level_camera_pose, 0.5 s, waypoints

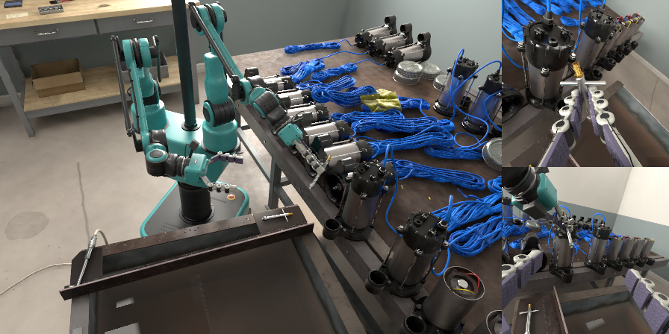R -15 746 818, 99 5 -12, -12 0 -99, 116. L 227 748 858, 65 54 -54, -27 -50 -83, 11. Camera 1031, 1 66 75, 100 -2 0
R496686455599505488488500401116 L557687465565554446473450417011

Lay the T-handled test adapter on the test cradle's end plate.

R471684454599505488488500401115 L547706468535583457495456410000
